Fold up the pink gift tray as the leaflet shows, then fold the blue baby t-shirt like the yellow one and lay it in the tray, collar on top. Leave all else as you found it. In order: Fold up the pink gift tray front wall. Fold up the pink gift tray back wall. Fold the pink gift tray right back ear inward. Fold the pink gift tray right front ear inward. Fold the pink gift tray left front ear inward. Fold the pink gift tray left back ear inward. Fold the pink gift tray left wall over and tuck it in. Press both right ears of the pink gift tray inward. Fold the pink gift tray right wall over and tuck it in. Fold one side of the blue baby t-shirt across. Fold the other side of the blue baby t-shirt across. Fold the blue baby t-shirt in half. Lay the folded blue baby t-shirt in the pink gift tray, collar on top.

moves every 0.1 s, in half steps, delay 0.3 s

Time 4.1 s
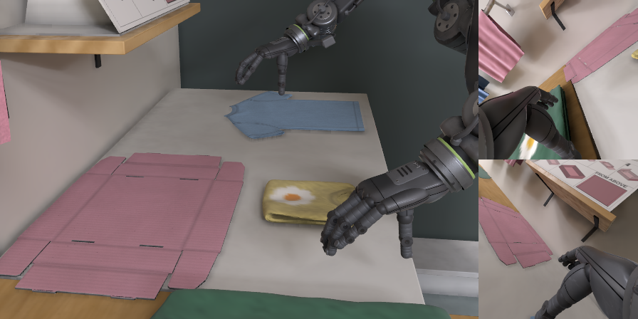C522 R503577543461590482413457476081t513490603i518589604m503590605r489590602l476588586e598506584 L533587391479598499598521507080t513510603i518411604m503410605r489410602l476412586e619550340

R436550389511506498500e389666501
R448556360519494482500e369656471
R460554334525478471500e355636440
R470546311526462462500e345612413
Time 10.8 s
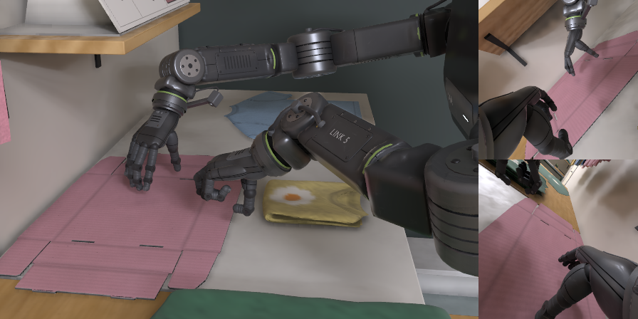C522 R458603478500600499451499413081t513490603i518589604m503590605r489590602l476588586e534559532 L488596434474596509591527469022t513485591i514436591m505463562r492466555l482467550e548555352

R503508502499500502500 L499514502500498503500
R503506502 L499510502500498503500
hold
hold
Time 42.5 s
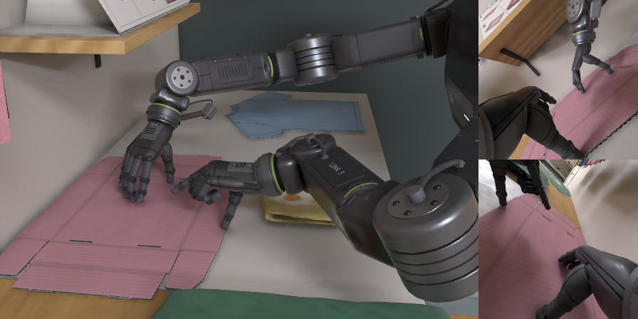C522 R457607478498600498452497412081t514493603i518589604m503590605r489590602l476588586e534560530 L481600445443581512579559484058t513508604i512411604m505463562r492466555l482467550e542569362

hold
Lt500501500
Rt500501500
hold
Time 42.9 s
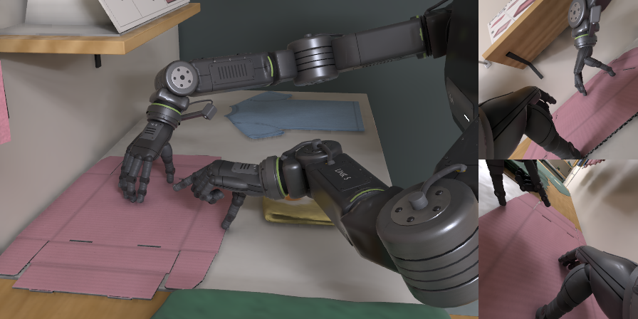C522 R457607478498600498452497412081t513493602i518589604m503590605r489590602l476588586e534560530 L481600445440579512577561484059t513509604i513411604m505463562r492466555l482467550e542569362

Lt500501499
Lt500502499
L500500503500500497500
Rm501497500 L501500506499500492500t501502499
L501500508497500485500
L502500511496500479500
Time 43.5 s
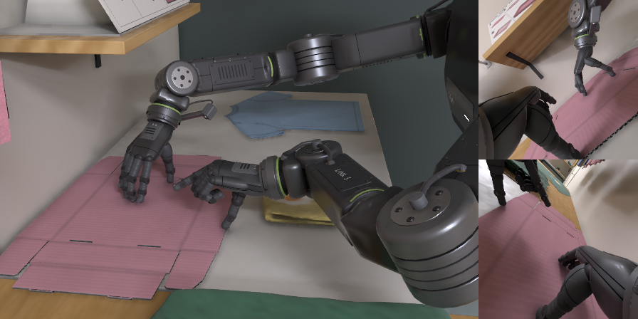C522 R457607478498600498452497412081t513493602i518589604m503590605r489590602l476588586e534560530 L481600445441579512578561484059t512509603i512411604m505463562r492466555l482467550e542569362

Rm501497501 L502500514495500476500t500501500
L502500517495500474500
L502502517493500472500t499500501
L503502520493500472500
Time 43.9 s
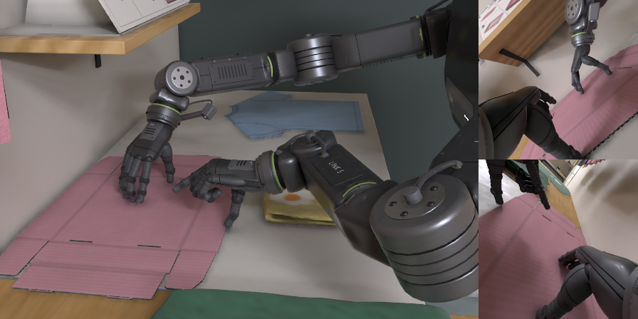C522 R457607478499600498452498412081t513493602i518589604m503590605r489590602l476588586e534560530 L481600446448585511583553483061t513511602i512411604m505463562r492466555l482467550e540568364

L501504521495500471500e471484525
L500508523493500470500e470486530
L500510523493500470500e471488531
Rm501496502 L502512524495500471500e473490532
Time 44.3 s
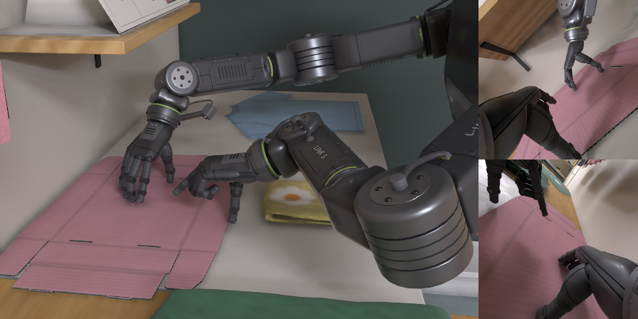C522 R457607478499600498452498412081t513493602i518589604m503590605r489590602l476588586e534560530 L481602450465593507592536482061t512511603i512411604m505463562r492466555l482467550e536566367

L502512524495500474500
L501514521495500474500
Rt499501500 L500514520495500476500e475482529
L498516519496500479500e477480527
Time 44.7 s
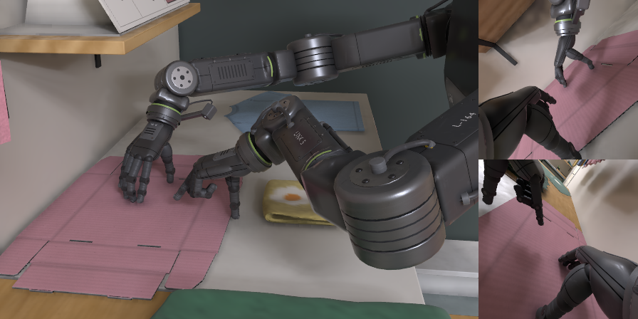C522 R457607478498600498452497412081t514493602i518589604m503590605r489590602l476588586e534560531 L482604453481598504596520481061t512511603i513411604m505463562r492466555l482467550e532564372

L496516515497500485500e480480523
L496514509e486482515
L496508505e490484510
Rm501496501 L496506502e492484507
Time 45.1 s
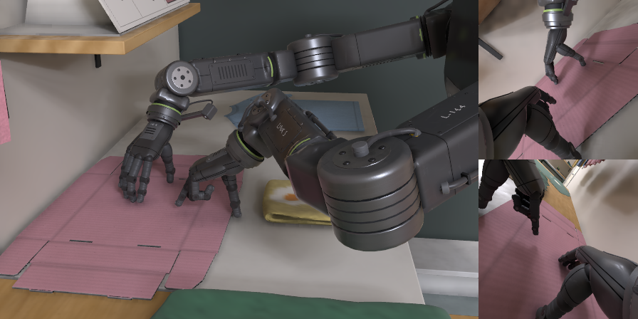C522 R457607478498600498452497412081t513493602i518589604m503590606r489590602l476588586e534561531 L482606456491600502598509481061t512511603i513411604m505463562r492466555l482467550e528562376

L494502501e495488504
L494502501
L492502501500500500500t501498501
L492502501t501497501
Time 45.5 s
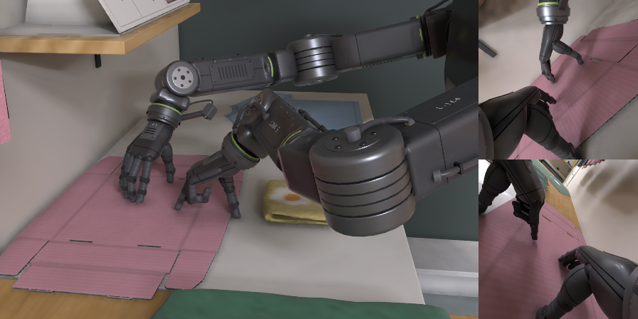C522 R457607478498600498452497412081t513493602i518589604m503590605r489590602l476588586e534561531 L481607456493600501598507481063t512513602i513411604m505463562r492466555l482467550e527559377

L492500501t501496501
L492500501t500495502
Rm501496500 L493500502t500494502
hold
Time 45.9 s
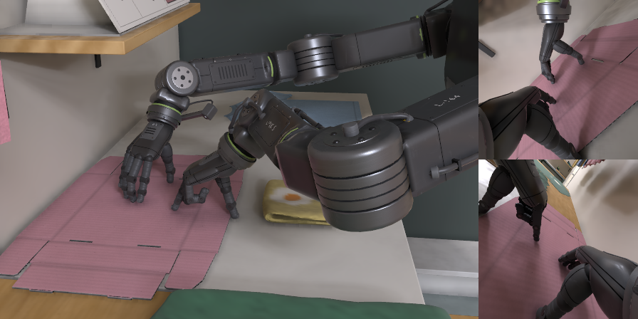C522 R457607478498600498452497412081t513493602i518589604m503590605r489590602l476588586e534561531 L480608456493600501598507481064t513514602i512411604m505463562r492466555l482467550e526558378

Lt500492503
hold
Rm501496501 Lt500490503
hold
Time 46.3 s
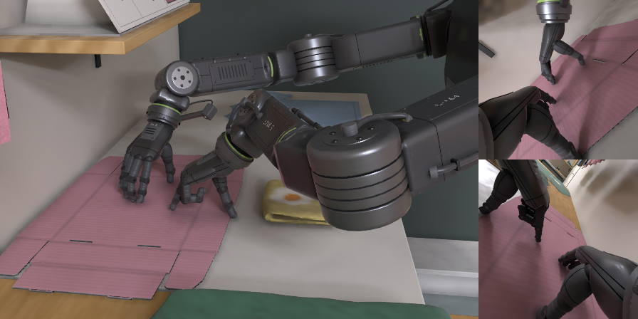C522 R457607478499600498452498412081t513493602i518589604m503590605r489590602l476588586e534560530 L479608457493600501598507480065t513515601i513411604m505463562r492466555l482467550e526559378

Lt500489503
Lt501488503
Rm501496502 Lt501488503
Lt501488504
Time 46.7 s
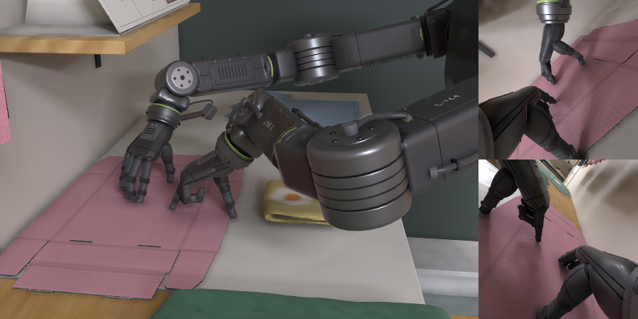C522 R457607478499600498452498412081t513493602i518589604m503590605r489590602l476588586e534560530 L479607457493600501598507480064t512513602i512411604m505463562r492466555l482467550e526559378

hold
hold
Lt500488503
Lt501487503
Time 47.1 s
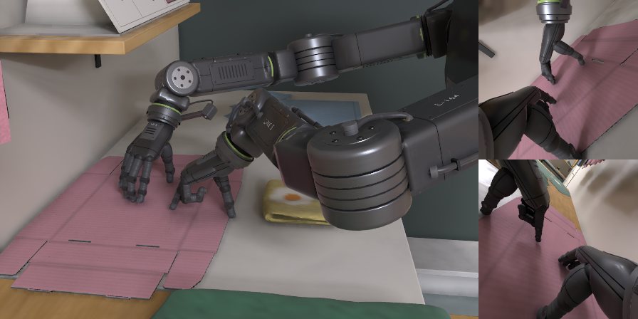C522 R457607478498600498452497412081t512493602i518589604m503590605r489590602l476588586e534561530 L479607457493600501598507480062t513512603i512411604m505463562r492466555l482467550e526558378

hold
Rt501500501m502496501
hold
Lt501487504
Rm502497501
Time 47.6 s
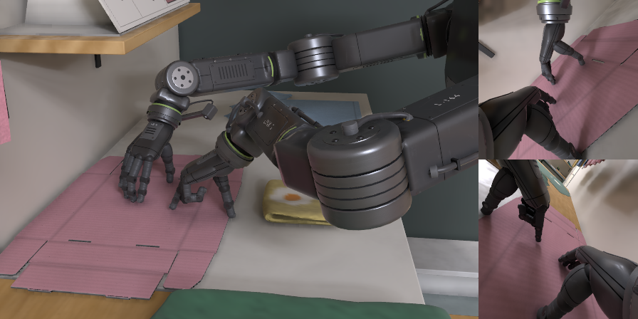C522 R457607478498600498452497412081t512493603i518589604m503589606r489590602l476588586e534561530 L479607457494600501598507480062t513512603i512411604m505463562r492466555l482467550e526558378

hold
Rt501500500 Lt501486504
Rt502500500
hold
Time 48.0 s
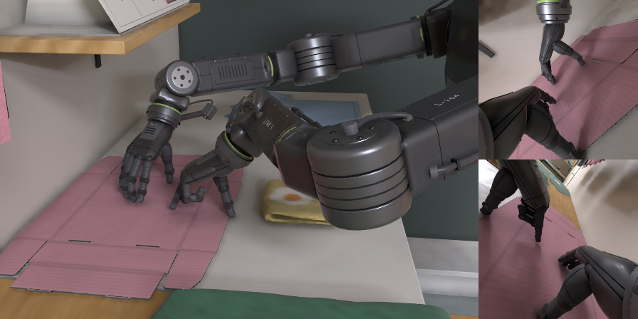C522 R457607478498600498452497412081t513493603i518589604m503589606r489590602l476588586e534560530 L479607457494600501598506480062t513512603i513411604m505463562r492466555l482467550e526558378

Rm502497500
Lt501486504
hold
Rt502500500
Rm501498501
hold
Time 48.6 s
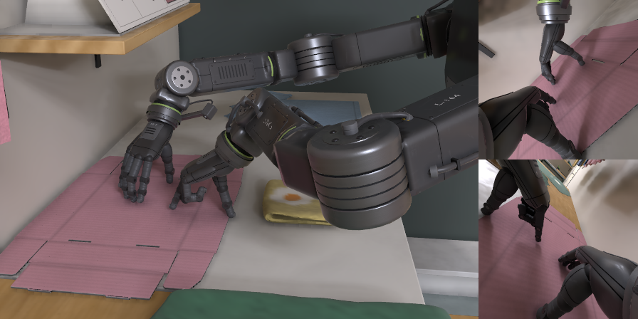C522 R457607478499600498452498412081t513493603i518589604m504589605r489590602l476588586e534560530 L479607457494600501598506480061t513511603i512411604m505463562r492466555l482467550e526558378

hold
Rt503500500
Rm500498501 Lt501486503
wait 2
Lt501486503
hold
Lt501487503
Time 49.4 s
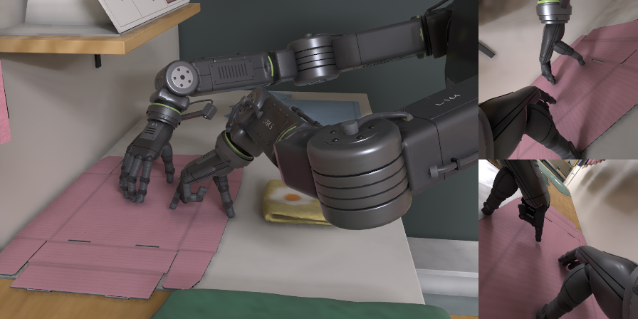C522 R457607478498600498452497412081t514493603i518589604m503590605r489590602l476588586e534560530 L479607457494600501598506480060t513510603i512411604m505463562r492466555l482467550e526558378

hold
hold
hold
Rt503500500
hold
Lt502487503
hold
hold
hold
hold
Lt502488503
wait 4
Rm500498500
hold
hold
hold
Rm500499501
hold
L498502499501500506500t501489503
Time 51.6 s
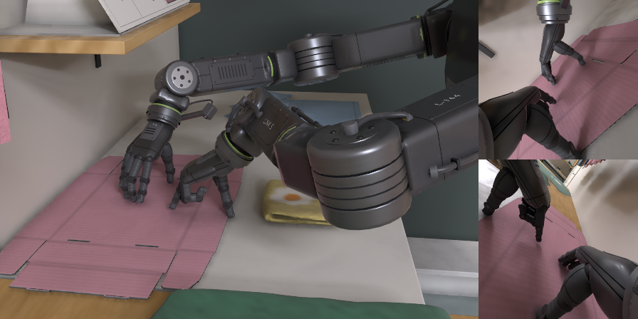C522 R457607478499600498453498412081t514493603i518589604m503590605r489590602l476588586e534560530 L479607457494600501598506480060t513510603i512411604m505463562r492466555l482467550e526558378

L498500499503500510500
L500498500502500514500
L500498500504500518500t501490503
L503496500504500521500
L503494500505500524500
L504494498503500525500t501489503
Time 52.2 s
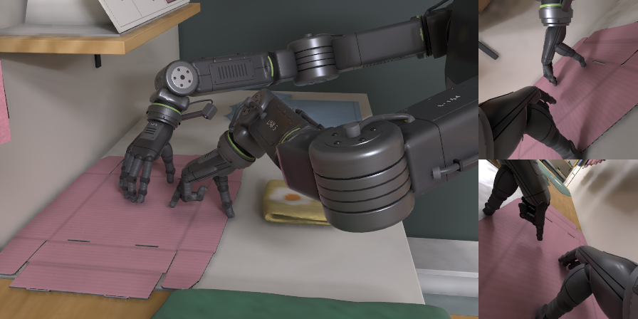C522 R457607478499600498453498412081t514493603i518589604m503590605r489590602l476588586e534560530 L479606457487599503597514480061t513511603i512411604m505463562r492466555l482467550e527559377

L504494498505500526500
L503494500505498524500
L503496500504500521500
Rm501498501 L502498501503500515500
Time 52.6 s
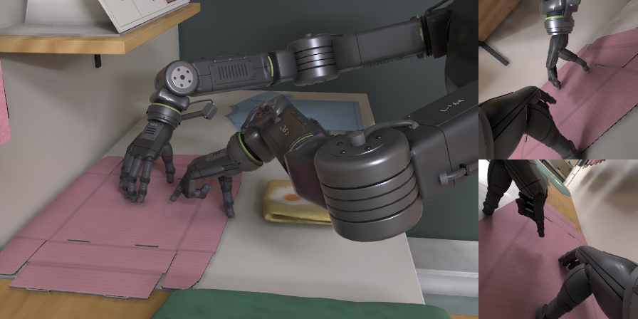C522 R457607478499600498452498412081t514493603i518589604m503590605r489590602l476588586e534560530 L480605456476597505595525480061t513511603i512411604m505463562r492466555l482467550e528561375

Lt500489503
hold
hold
hold
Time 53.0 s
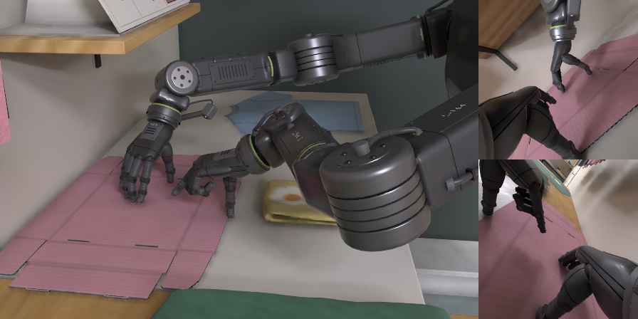C522 R457607478498600498452498412081t514493603i518589604m503590605r489590602l476588586e534560530 L480604456467594506592533481060t513510603i512411604m505463562r492466555l482467550e529562374

hold
Lt500490502
hold
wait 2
Lt501491503
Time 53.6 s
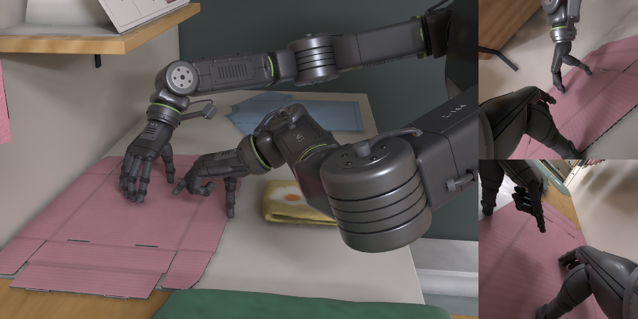C522 R457607478498600498452497412081t514493603i518589604m503590605r489590602l476588586e534560530 L480604457467594507592533481060t513510603i513411604m505463562r492466555l482467550e529562374

hold
hold
hold
hold
hold
